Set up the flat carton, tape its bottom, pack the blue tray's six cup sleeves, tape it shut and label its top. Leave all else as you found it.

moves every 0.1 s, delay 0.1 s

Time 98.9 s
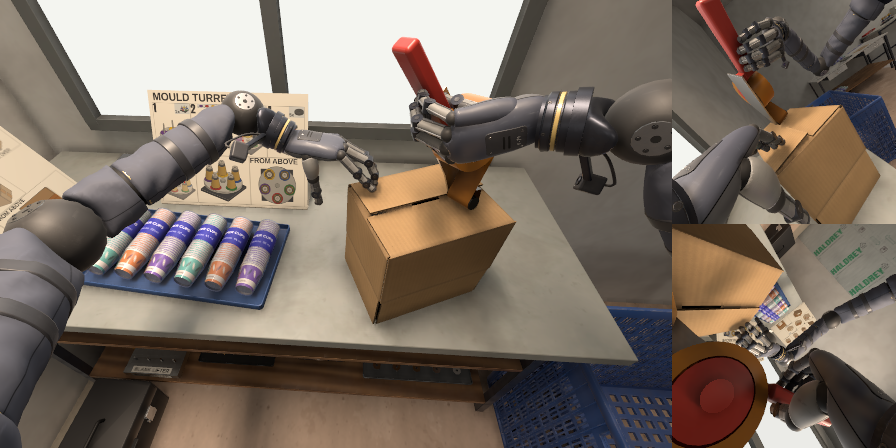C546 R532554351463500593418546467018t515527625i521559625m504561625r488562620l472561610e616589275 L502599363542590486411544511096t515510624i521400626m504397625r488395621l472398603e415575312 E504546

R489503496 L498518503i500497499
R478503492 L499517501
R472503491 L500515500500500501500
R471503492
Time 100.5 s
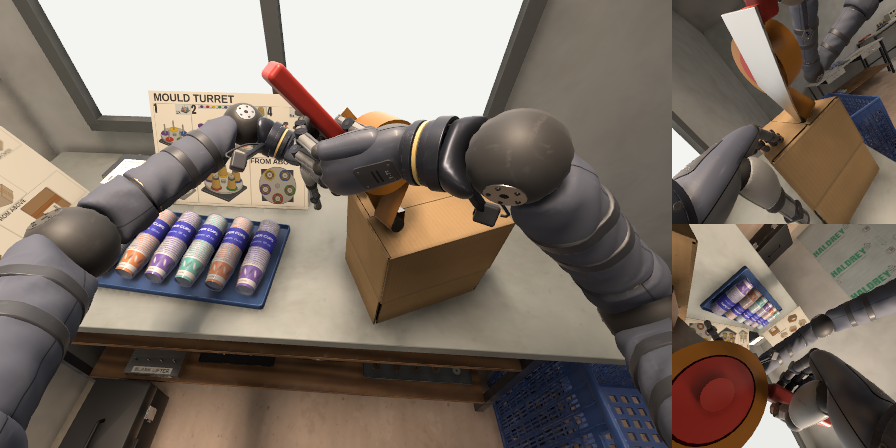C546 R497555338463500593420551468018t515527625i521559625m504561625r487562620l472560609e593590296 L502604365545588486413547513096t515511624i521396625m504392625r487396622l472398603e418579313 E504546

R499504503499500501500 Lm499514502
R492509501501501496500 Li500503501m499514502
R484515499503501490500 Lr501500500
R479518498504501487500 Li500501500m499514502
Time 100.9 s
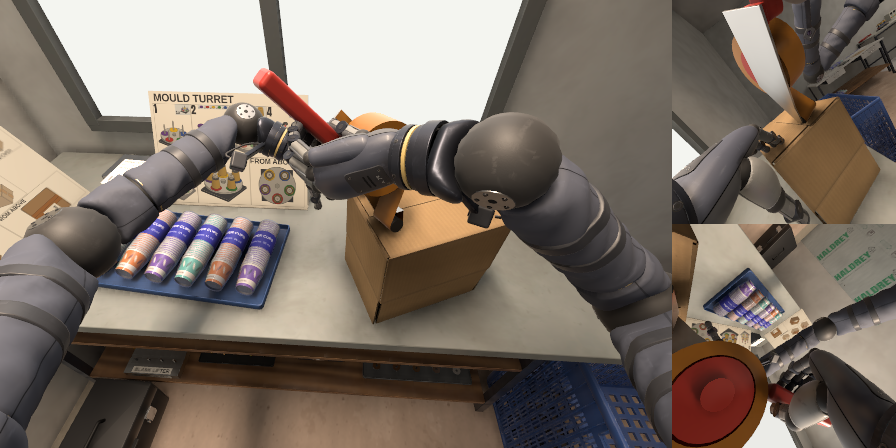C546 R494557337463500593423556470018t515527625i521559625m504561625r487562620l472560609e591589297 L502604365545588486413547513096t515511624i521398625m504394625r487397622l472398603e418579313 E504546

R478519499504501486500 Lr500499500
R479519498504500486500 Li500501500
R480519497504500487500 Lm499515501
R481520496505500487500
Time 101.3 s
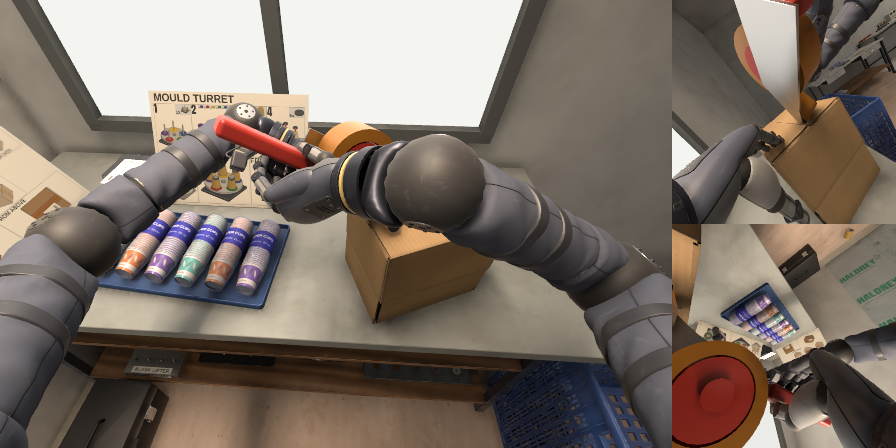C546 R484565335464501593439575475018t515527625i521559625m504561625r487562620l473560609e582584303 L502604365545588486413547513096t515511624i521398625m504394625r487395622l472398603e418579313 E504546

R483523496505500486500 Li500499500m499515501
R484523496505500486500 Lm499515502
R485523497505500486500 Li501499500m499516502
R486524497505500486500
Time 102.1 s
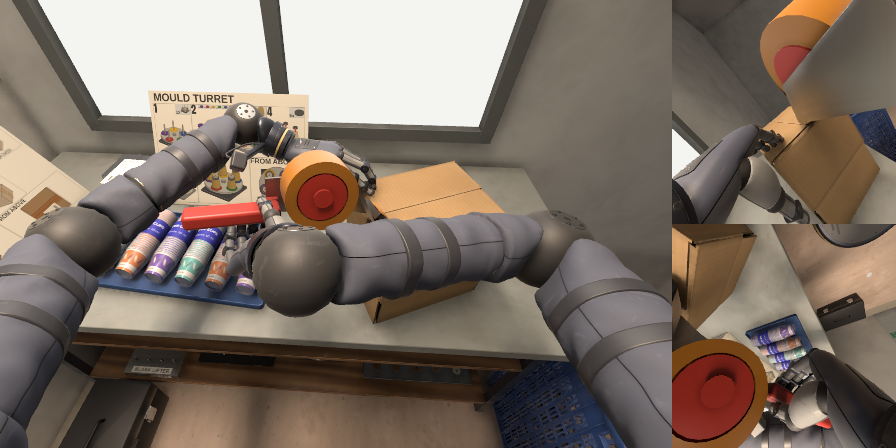C546 R471585330465502594481598491018t516527625i521559625m504561625r487562620l473560609e562578310 L502604365545588486413547513096t515511624i521396625m504394625r487395621l472398603e418579313 E504546

R493528499505500485500t506534486l502494498e480502500
R494527500505500486500e482501500 Lm500519502
R495527500504500487500
R497524500503500488500 Lm500520502r500500501
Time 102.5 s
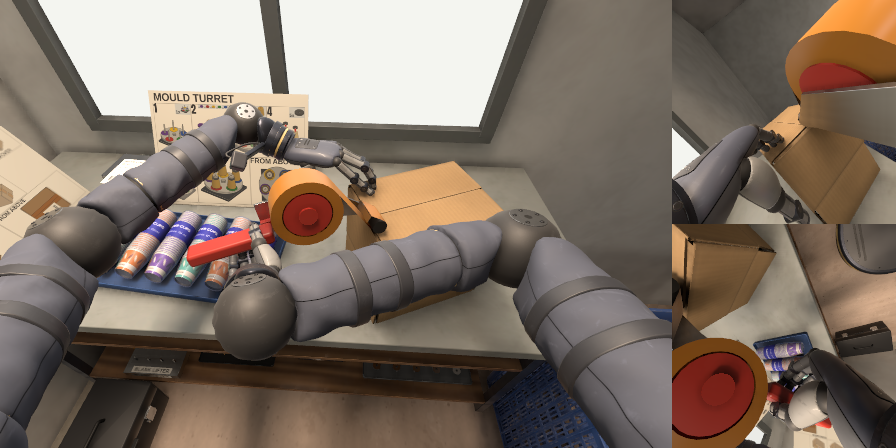C546 R468597329465502594506600500018t516528625i521560625m504561625r487562620l474560609e553578310 L502604365545588486413547513096t515510624i521396625m504394625r487395621l472398603e418579313 E504546

R497520500503500490500t505534486i500493498m500492497l500495498e487510496 Lm499520502
R498518501503500492500e491518494
R498518500502500492500e492520493 Li499500500m499521502
R499518500502500493500e493521492
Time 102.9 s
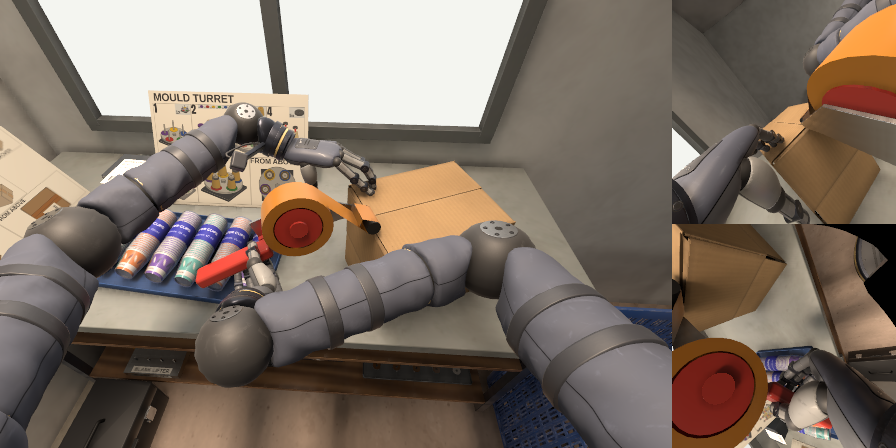C546 R467606329466503594523597506017t516528625i521560626m504561625r487562620l473561609e547581309 L502604365545588486413547513096t515510624i521396625m504394625r487395622l472398603e418579313 E504546

R499517501502500494500e495522491
R499516502500500498500e499523490
R499515501498500503500e504525489 Lm500522502
R499510501496500510500e509526488
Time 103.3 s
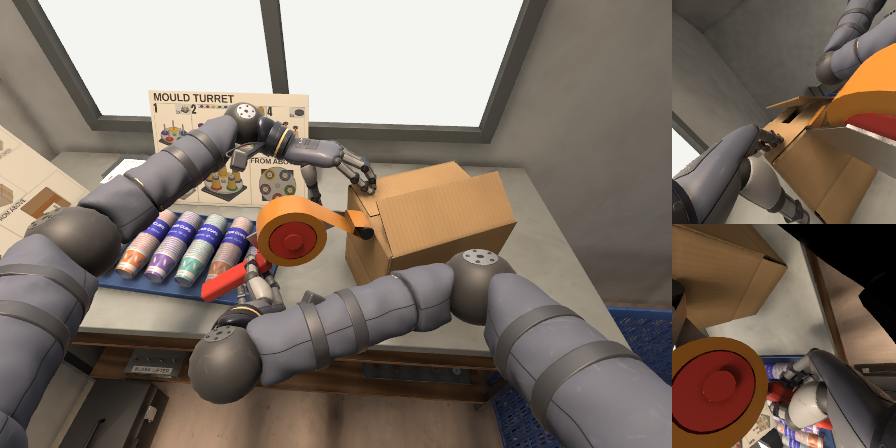C546 R465613328466504594531595508017t516529624i521561626m504561625r487562620l473560608e545590305 L502604365545588486413547513096t515510624i521396625m504394625r487395622l472398603e418579313 E504546

R500503501495501516500t501528488i500484494m501490495r500497499e514521490
R498498500494500519500t489520491i501475492r500501501l499503502 Li501500500m500523501
R495494500493499520500t482518492m501495498
R493484499493500519500t481519491r500501501l499502501e508501501
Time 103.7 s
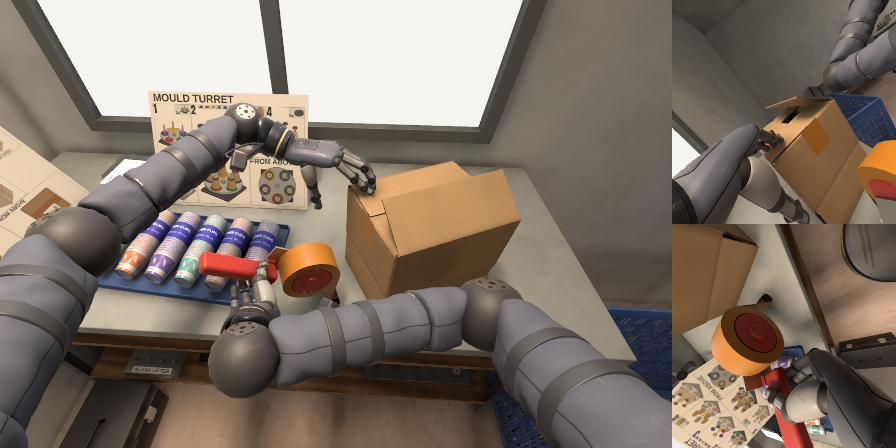C546 R464615328465503594507600499009t532540621i520570627m504557623r488560620l473558609e549600300 L502604365545588486413547513096t515510624i521396625m504395625r487395622l472398603e418579313 E504546

R490471498494500518500t480520491l500499500e502486509 Lm500523501
R490459498495500516500e499469517
R494450498495500514500t480520490m500493496r500499500e500456521
R495448498495499513500t479520490i500475492l500499500e501451520
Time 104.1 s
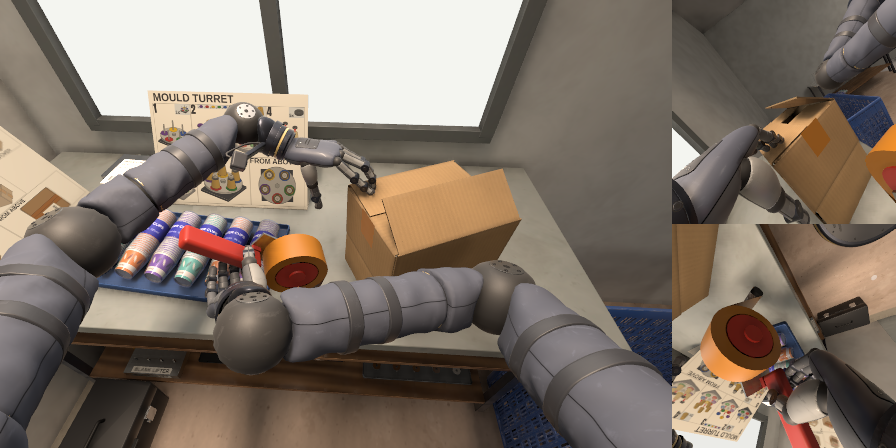C546 R460600327465502594479597490011t528539622i521570627m504560625r488560620l473558609e552595303 L502604365545588486413547513096t515510624i521397625m504395625r487395622l472398603e418579313 E504546

R495448499495500512500e503447518
R496448500495500512500i499474491m501489495r500499500e502448513
R498449500495500513500e506465508 Li500498499
R507451502495500515500t485521490i499475492m502486494l500499500e512482503
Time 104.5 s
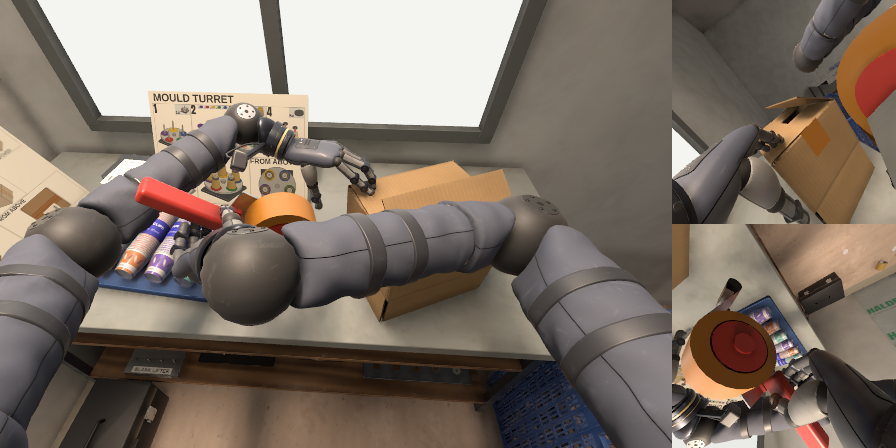C546 R459577325464502593459590482014t521536623i521568627m503563626r488560620l473557609e553573311 L502604365545588486413547513096t515510624i521397625m504395625r487395622l472398603e418579313 E504546

R517453506495500517500e520494500 Lm500523502
R526456509494500517500 Li500497499
R530459509494500517500
R530460509494500517500t487525489i498480493m500488495r500498499
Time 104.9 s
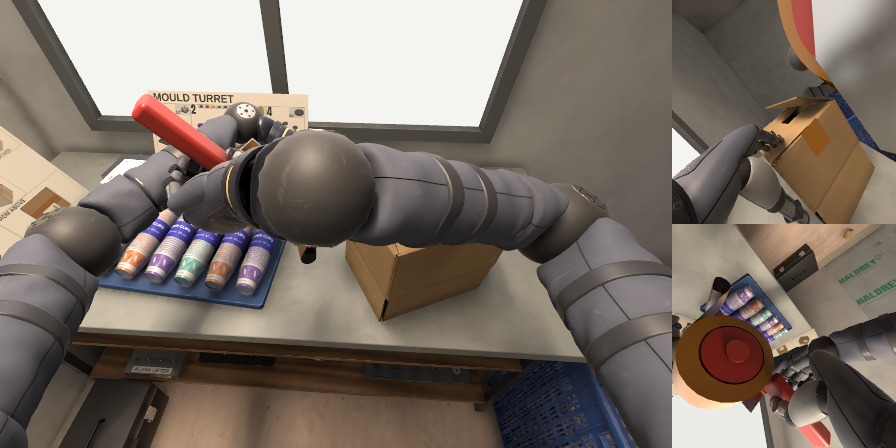C546 R467557327464502593438574474015t519533623i523565627m505562625r488560621l473557609e562569311 L502604365545588486413547513096t515510624i521397625m504395625r487395622l472398603e418579313 E504546

R528462509495500516500e533490495
R522470507496500513500e529487495 Li500499500
R515480505497500508500e518496497 Lm500524501
R507491503499500504500
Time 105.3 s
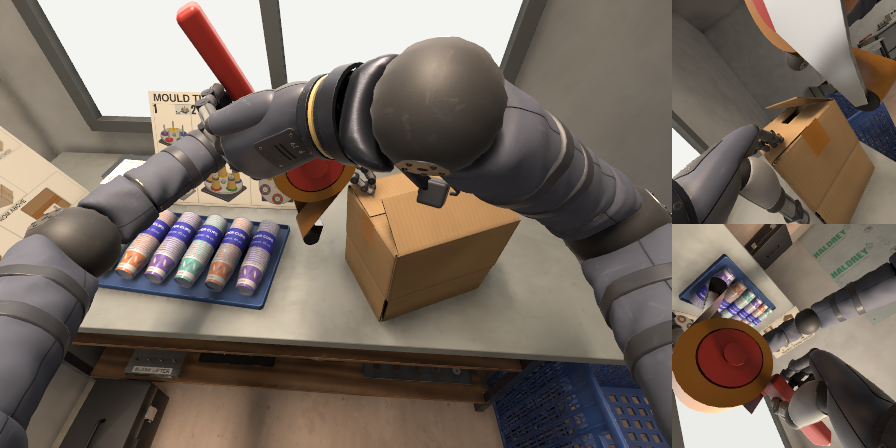C546 R478542329463500593423555469016t518533624i522565627m503562625r487560620l473557609e575567309 L502604365545588486413547513096t515510624i521396625m504395625r487395622l472398603e418579313 E504546

R501497503
Li500501500
R500500502
hold
R500500502500500498500
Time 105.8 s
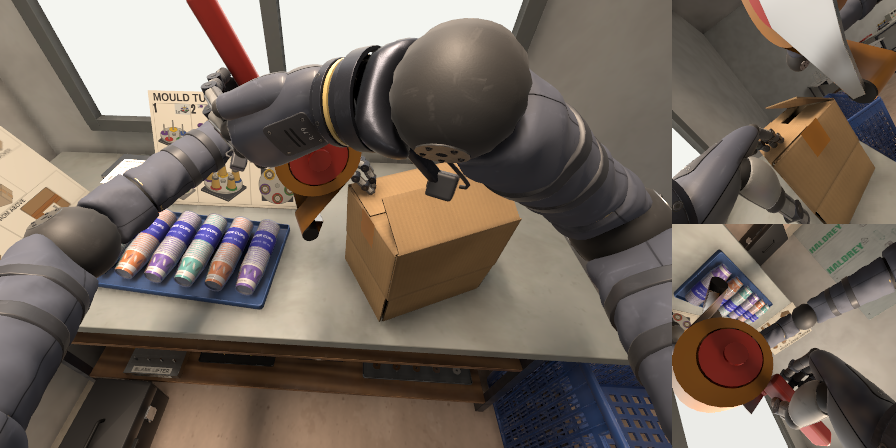C546 R479540330463500593421553469016t517533624i522565627m503562625r487560620l473557609e577567309 L502604365546588486413547513096t515510624i521396625m504395625r487395622l472398603e418579313 E504546

R507497503500500499500
R520490506501499501500
R531484508502497502500m502488494r501499500
R537481509502497502500
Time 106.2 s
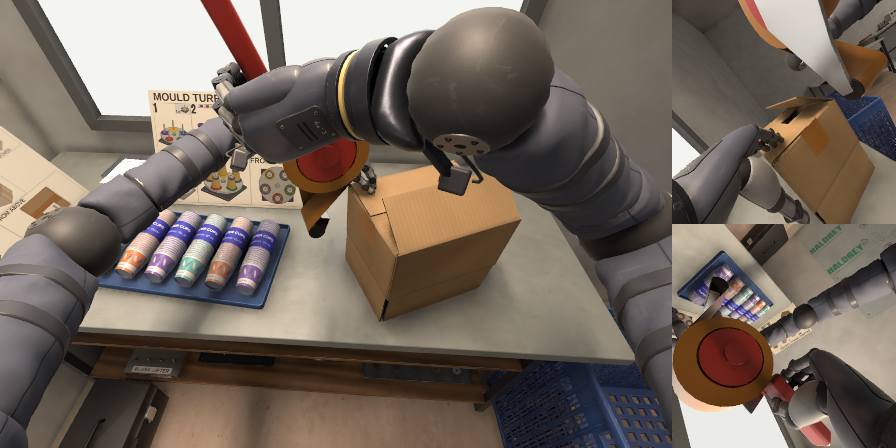C546 R483538331463499593421553469016t517533624i522565627m503562625r487559620l473557609e582567308 L502604365546588486413547513096t515510624i521396625m504395625r487395622l472398603e418579313 E504546

R537481510501497502500
R537482510501497502500
R539485510501498502500
R542489509500498504500
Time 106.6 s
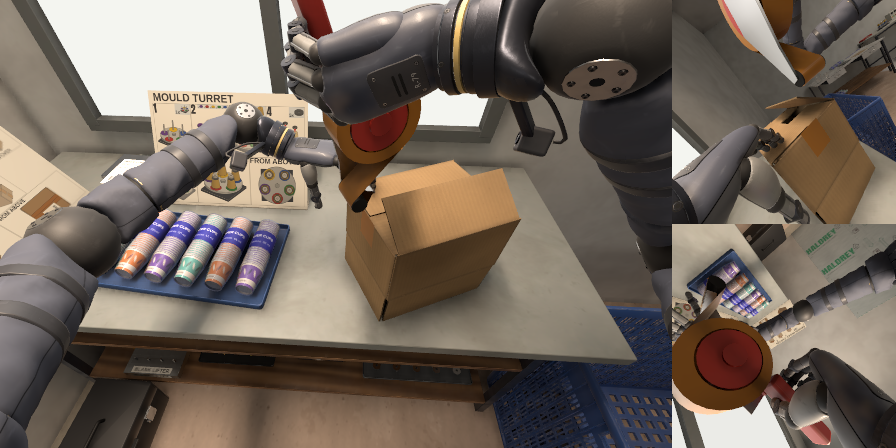C546 R499530334458496591421551466016t517532624i522565626m505562625r488560621l473557609e596568301 L502604365546588486413547513096t515510624i521396625m504395625r487395622l472398603e418579313 E504546

R545494509499499505500m500489495l502500500
R547499509498500505500e527519474
R547500509498500505500e526519472
R547501509498500506500
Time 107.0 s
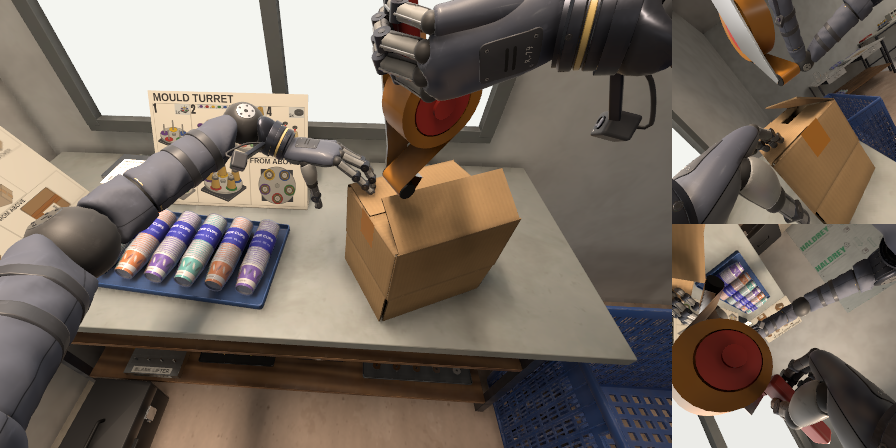C546 R519526337457494590418544464016t517532624i522564626m505562625r488560621l474558609e609574290 L502604365546588486413547513096t515510624i521396625m504396625r487395622l472398603e418579313 E504546

R547501509498501506500
R545502509498501505500
R543503510498500505500
R542505510498500506500
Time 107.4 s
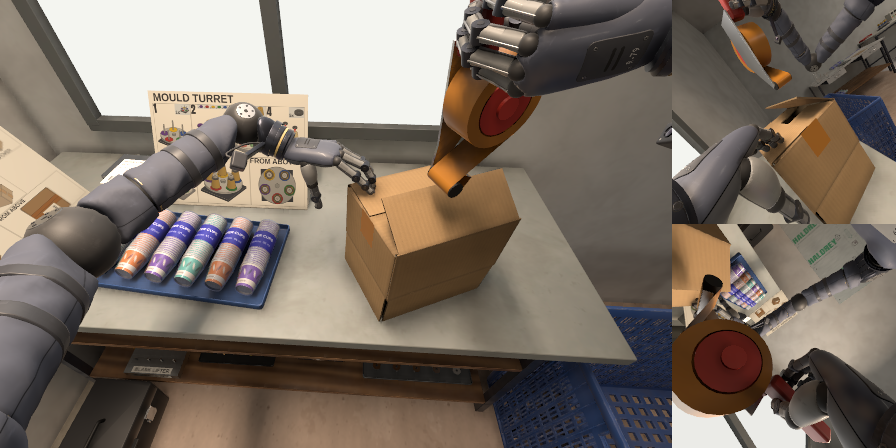C546 R540527340457492590414535462016t516532624i522564626m505562625r488560621l474558609e619580277 L502604365546588486413547513096t515510624i521396625m504396625r487395622l472398603e417579313 E504546

R541506510498501506500
R540506510497501506500
R533509509498500505500
R522514508499500503500
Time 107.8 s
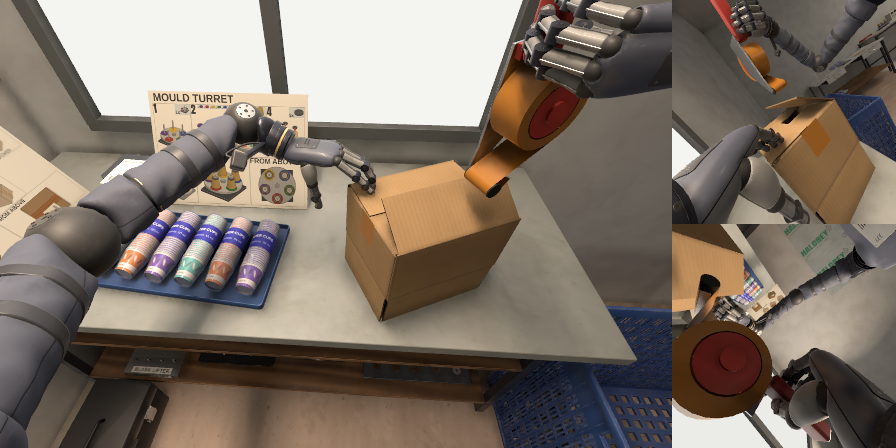C546 R558529343458491590411525461016t516532624i522564626m505562625r488560621l474558610e622586268 L502604365546588486413547513096t515510624i521396625m504396625r487395622l472398603e418579313 E504546

R511518507499500501500
R502520507i499484494r500497499l500498499
R498520508
R496518509
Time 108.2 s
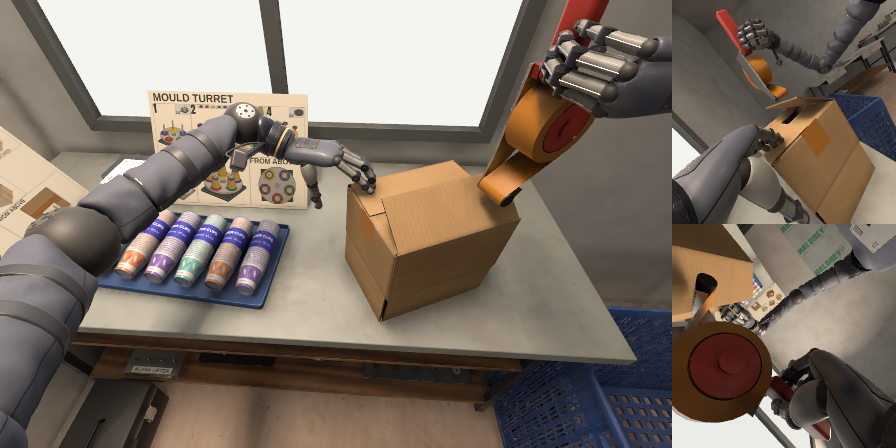C546 R565537346458491590411521461016t516531624i522563626m505562625r488560621l474558609e621592264 L502604365546588486413547513096t515510624i521396625m504396625r487395622l472398603e417579313 E504546

R496517509
R497517507
R498517506
R499516504e499507493
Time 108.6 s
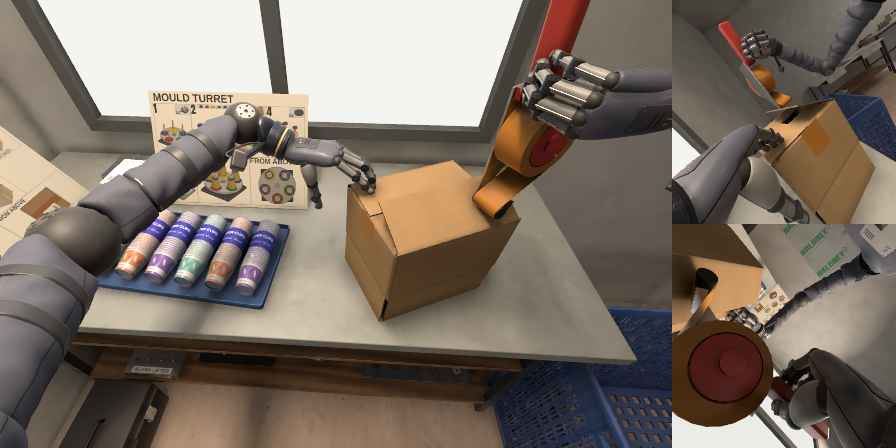C546 R564544348458491590410521461016t515531624i522563626m505561625r488560621l473558609e619597263 L502604365546588486413547513096t515510624i521396625m504396625r487395622l472398603e418579313 E504546

R499512503e500505493
Re500503496 Lm501523501
R500503503
Rt496527489r501496498l499500500
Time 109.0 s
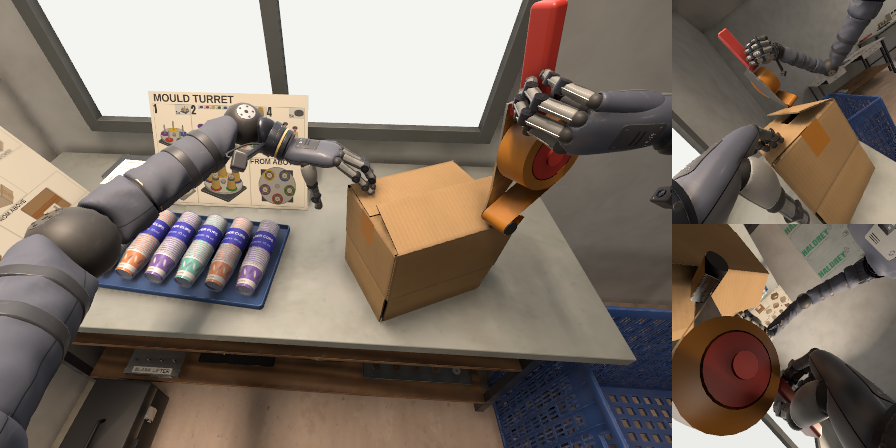C546 R563549349459491591410521461016t512531624i522562626m505562625r488561621l474557609e619599261 L502604365545588486413547513096t515510624i521396625m504396625r487395622l472398603e418579313 E504546

hold
hold
R509495498503501505500t498528489
R519487495506501511500
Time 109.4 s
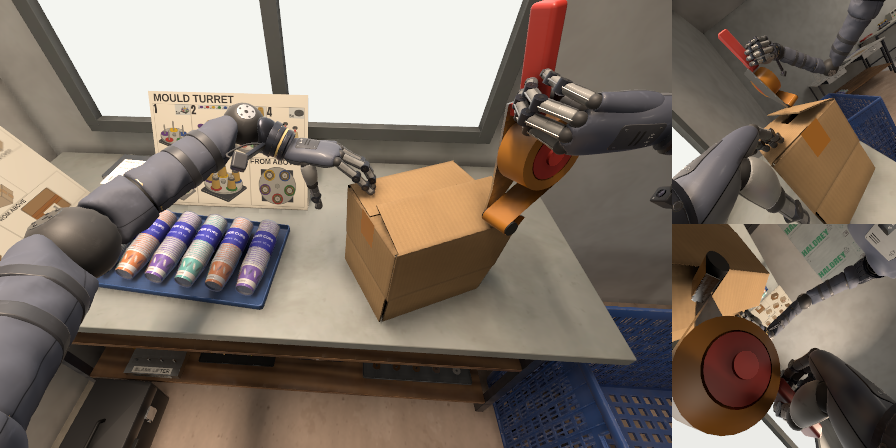C546 R564549349459490591410520461016t512531624i522562626m505562625r488561621l473557609e619599261 L502604365546588486413547513096t515510624i521396625m504395625r487395622l472398603e418579313 E504546

R524482493508500513500
R525481495508500513500
R527486502506501513500t499528489i498485495m499489495r500497499l498500500
R529491510504501512500l500500501
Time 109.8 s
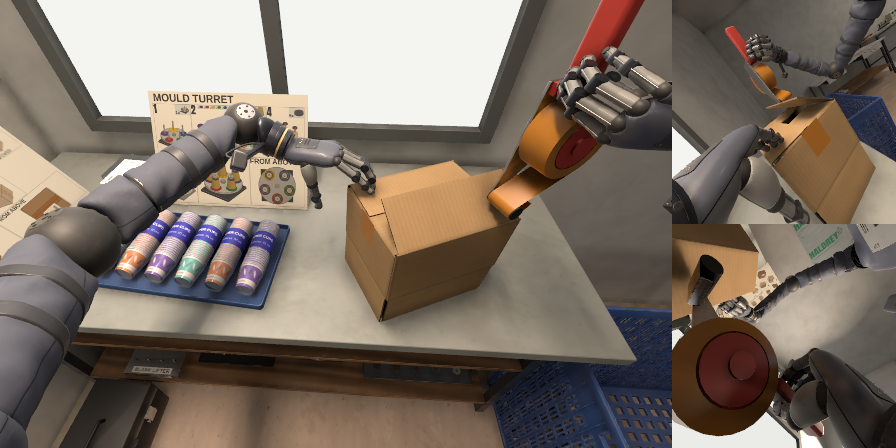C546 R575541346463473589407506463016t512531624i522562626m506562625r488561620l473557609e615606259 L502604365546588486413547513096t515510624i521396625m504396625r487395622l472398603e417579313 E504546

R531500520501500510500e494502509
R531506527499500508500
R531509530497501508500t501528490l498501500
R530511531497501508500
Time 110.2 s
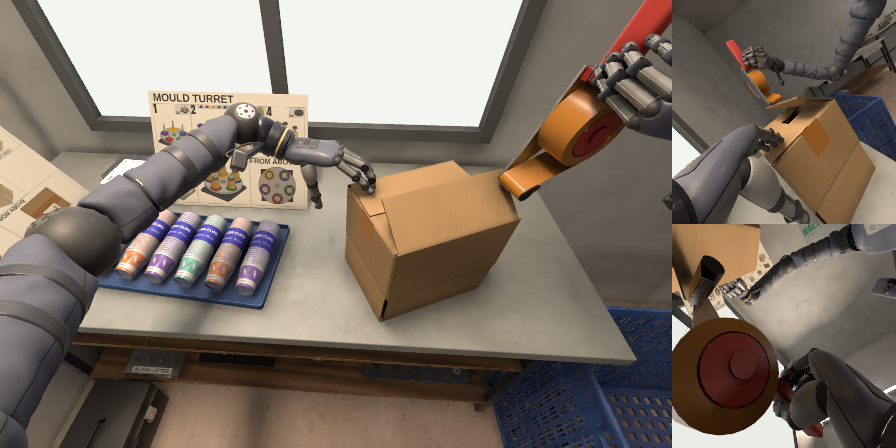C546 R589541354468467589407492464016t512531624i521562626m504562625r488561620l472557610e612607263 L502604365546588486413547513096t515510624i521396625m504396625r487395622l472398603e417579313 E504546

R527516531497500508500
R524522530496500509500t501528489m500488495r500497499l502500500
R522525529496501510500t502528489l500500499
R521527527496501510500l502500500
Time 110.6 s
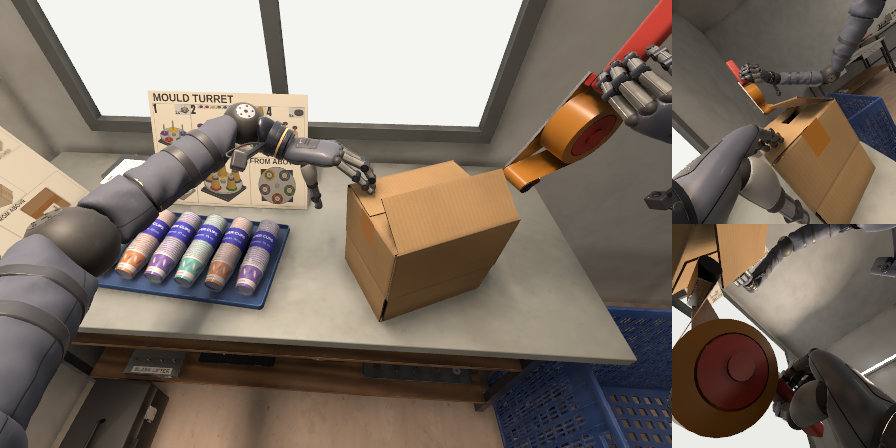C546 R601550367472468591409477464016t512530624i521562626m504561625r488561620l471558609e608605271 L502604365546588486413547513096t515510624i521396625m504396625r487395622l472398603e417579313 E504546

R518531524495501509500e494499508
R514536519494503507500t502529489l502499500e495503502
R509541511493505505500e494512493
R505545504492506503500t503529489m501489495l498499500e494518486
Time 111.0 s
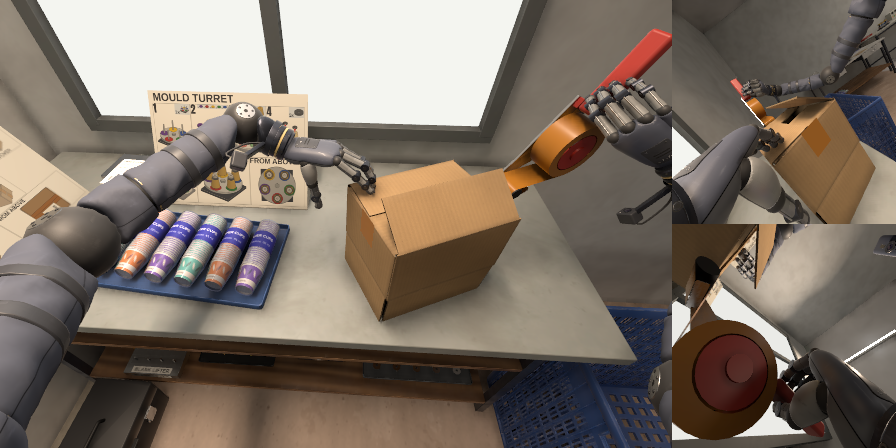C546 R609564376479471594412464469016t512530624i521562626m504561625r488561620l473557609e605605275 L502604365546588486413547513096t515510624i521396625m505396625r487395622l472398603e417579312 E504546

R503547501492506502500e495519483
R503547501492506502500e495517484 Lm499523501
R503547502491506502500t504529489l499501500
R503547502490506502500 Lm500523502
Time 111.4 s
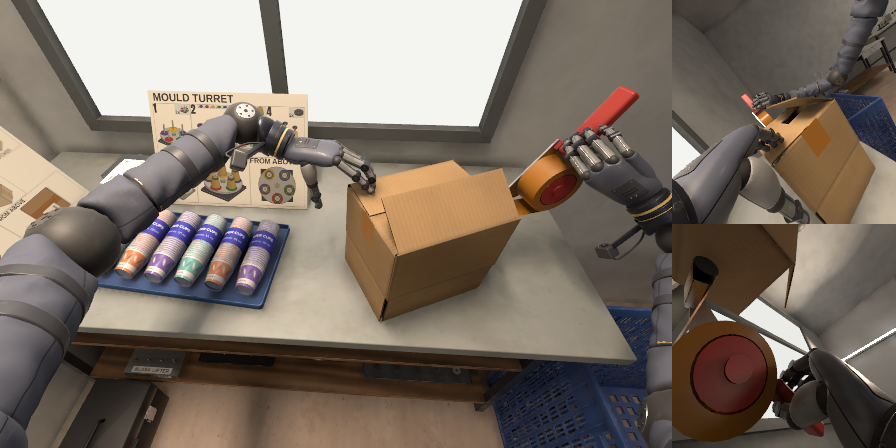C546 R611583377487481597411458480016t512530625i521561626m504561625r488560620l471557609e602612268 L502604365546588486413547513096t515510624i521396625m504396625r487395622l472398603e417579313 E504546

R503547503490506502500
R503546503490506502500t504529488l501500500
R504546503489507503500e496509488
R506545502487508503500
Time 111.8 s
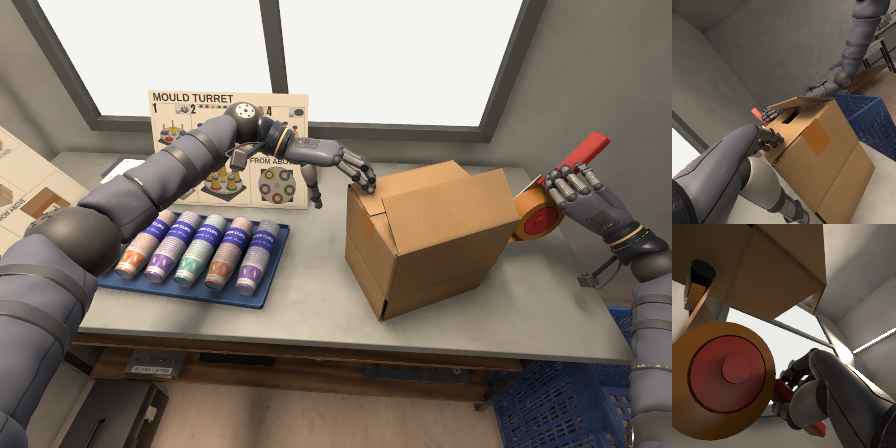C546 R613607377498497600412453497016t513530624i521561626m504561625r488560620l471558609e599618264 L502604365546588486413547513096t515510624i521396625m504395625r487395622l472398603e418579313 E504546

R507535502484510503500
R507523503482512504500 Lm500523501
R508514502481512505500t505530488l501499500
R509511502480512505500
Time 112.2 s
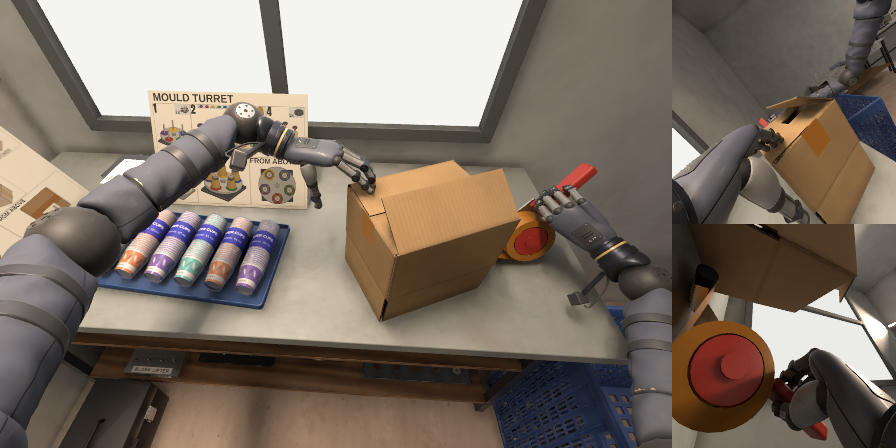C546 R617622378514522597416451523016t514530624i521562626m504560624r488559620l471557609e599621257 L502604365546588486413547513096t515510624i521396625m504395625r487395622l472398603e418579313 E504546

R509511502480512504500
R508511501482512504500t503529489i499484494l501500500
R505510500488507503500e521483492
Re510492497
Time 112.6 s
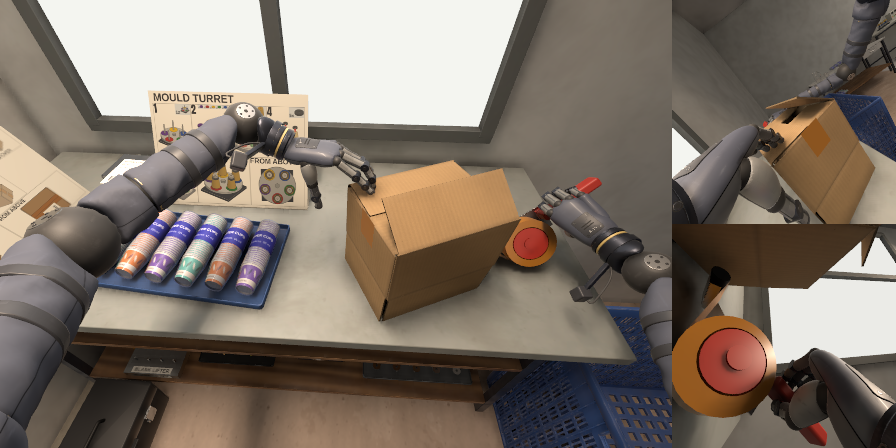C546 R621626378527548584426455550016t515531624i521563626m504560624r488559620l472557609e609616251 L502604365546588486413547513096t515510624i521396625m504395625r487395622l472398603e418579313 E504546

R500503501499500500500
hold
R500503501498500500500
R503506501493504502500
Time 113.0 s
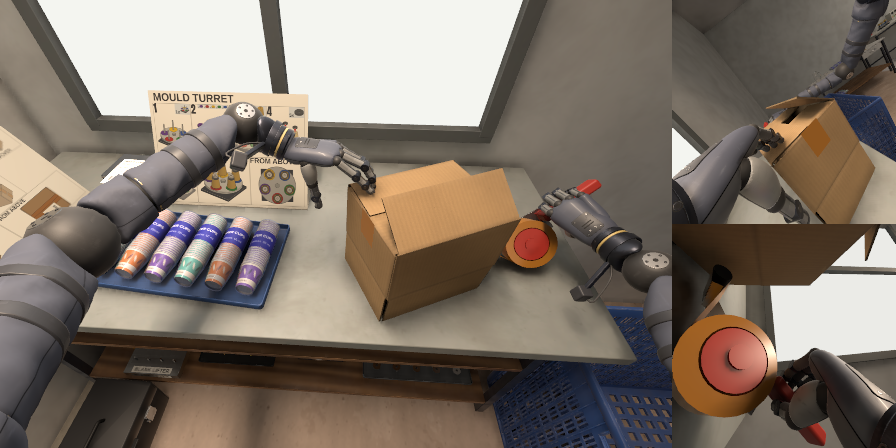C546 R622627378528549583426456551016t515531624i521563626m504560625r488559620l473557609e612614250 L502604365546588486413547513096t515510624i521396625m504395625r487395622l472398603e418579313 E504546

R506509501487508503500
R507510500484510504500 Lm500523500
R508510500484510504500e512480507
R508511500484510505500
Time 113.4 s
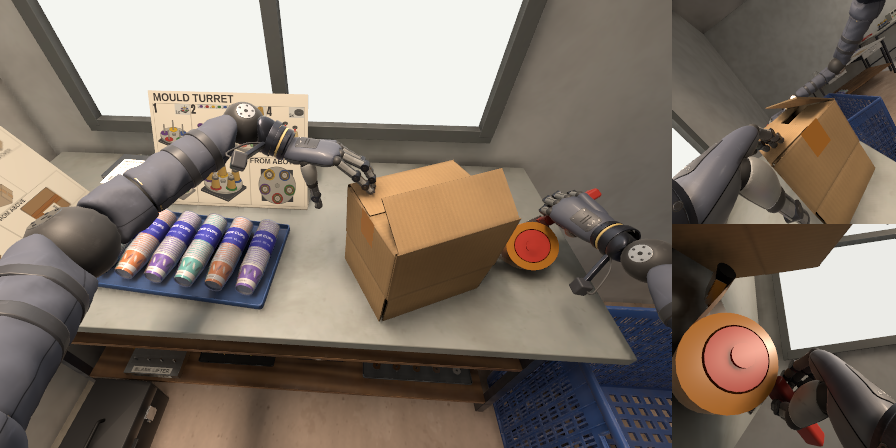C546 R625631377534565567435464567016t516531624i521563626m504561625r488559620l473557609e620603250 L502604365546588486413547513096t515510624i521396625m504396625r487395622l472398603e418579313 E504546

R508512500483512505500
R509511499482513505500
R509511498481513506500t501528490i499482494
R508511498481513506500 Lm501523501
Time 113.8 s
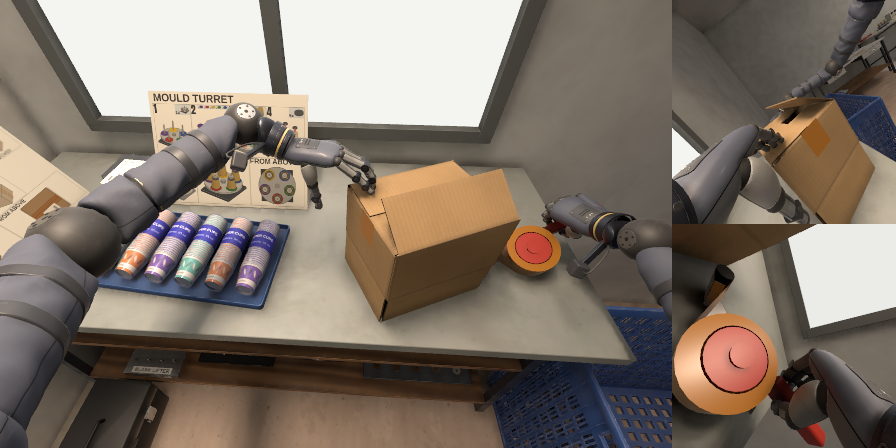C546 R629637375538583541452480585016t516531624i521563626m504561625r488559620l473557609e619602256 L502604365545588486413547513096t515510624i521396625m504396625r487395622l472398603e418579313 E504546

R507510497483514505500
R506508495487515505500t500529488i500482493r500501501
R506504491493519504500
R506503487498522503500 Lm500522502
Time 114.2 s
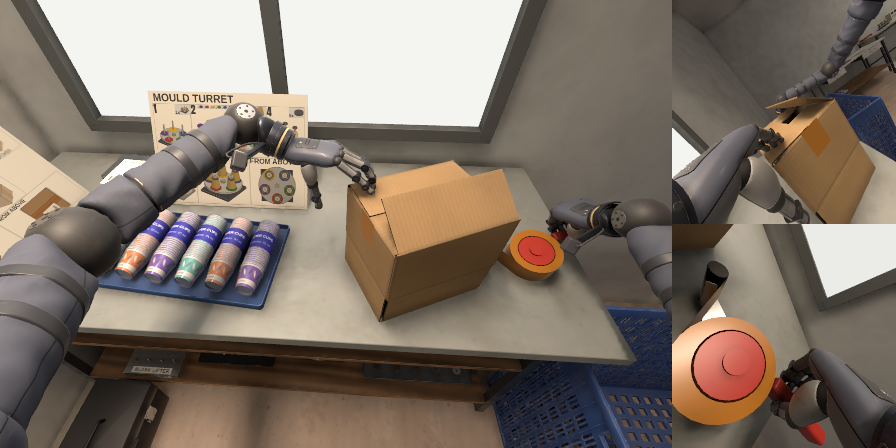C546 R632642371536592513474497596016t515530625i521562626m504560624r488559620l473557609e616601264 L502604365546588486413547513096t515510624i521396625m504396625r487395622l472398603e418579313 E504546

R505503485501523503500i499484494r500499500
R504502486501523503500
R502503486501523503500t503531488i498486495r500497499
R501503485501523503500t504531488i498487496m500491496l498500500
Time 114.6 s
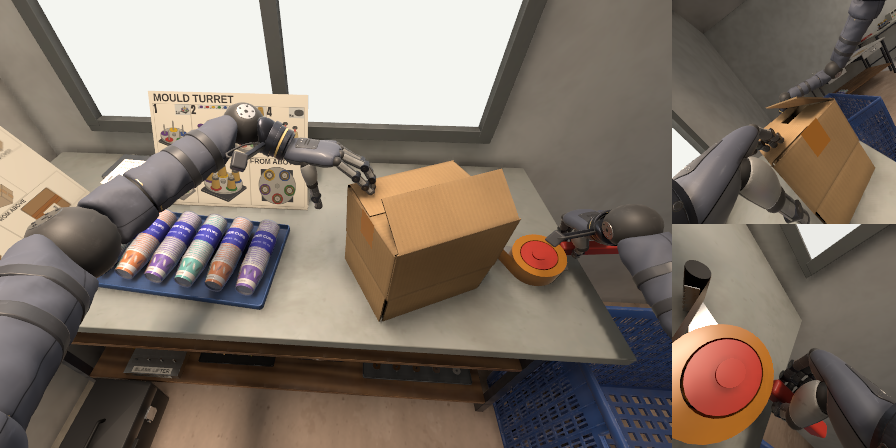C546 R634643364534594501508495600016t513529625i522561625m504560624r488559621l473557609e615604261 L502604365545588486413547513096t515510624i521396625m504395625r487395622l472398603e418579313 E504546

R500504485501523503500
R498504486501523503500
R496504486501524503500
R494504486501524503500
